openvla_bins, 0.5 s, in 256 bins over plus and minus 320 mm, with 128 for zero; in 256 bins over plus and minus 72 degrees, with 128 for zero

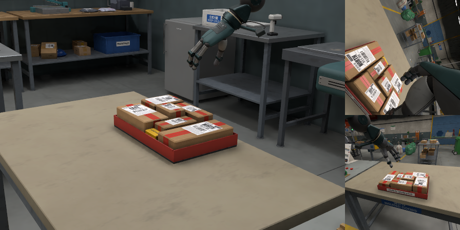R 103 -160 1330, -24 76 60, -83 16 -54, 75, tips 15 2 125, 21 92 126, 5 92 126. Base. Camera 1358, 1 -95 -32

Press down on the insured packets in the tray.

129 127 128 128 128 128 199 128 128 128 128 128 128 128 128 128 128 128 128
